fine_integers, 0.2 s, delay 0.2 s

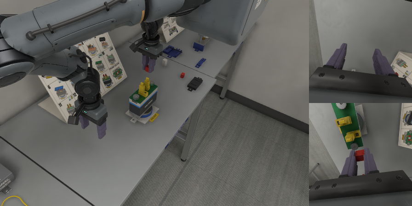R 264 -56 213, 0 0 -100, 100 -4 0, 21. L 243 312 173, 0 0 -100, 100 0 0, 65. Base. Camera -190 706 858, 34 -64 -69, -84 -54 8
26406,-5647,21254,22695,21701,19,2058,24300,31152,17294,-22185,-22233,-10,6473,0,0,0

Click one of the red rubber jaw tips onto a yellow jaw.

24394,1423,22193,22213,22284,-26,1186,24288,31202,17291,-22182,-22247,5,6473,9,3,0
